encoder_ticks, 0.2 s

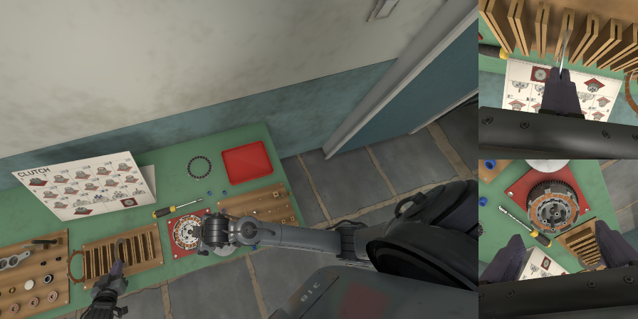R joints -9 7 -43 108 -7 -77 7, 306 45 981, 21 26 -94, -70 71 5, 94. L joints -9 42 -25 77 -13 -3 34, 436 365 867, 66 -27 -71, 38 93 0, 1. Torso joints 667. Base. Head -39 69. Camera 203 -35 1774, 28 -23 -93, -64 -77 0
1943,2128,1557,3271,1964,1177,2122,94,1948,2527,1767,2924,1899,2018,2432,1,667,0,0,2048,1599,2830

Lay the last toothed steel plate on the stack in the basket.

1943,2128,1557,3271,1965,1177,2123,94,1937,2538,1776,2952,1895,2004,2443,0,667,0,0,2048,1599,2830
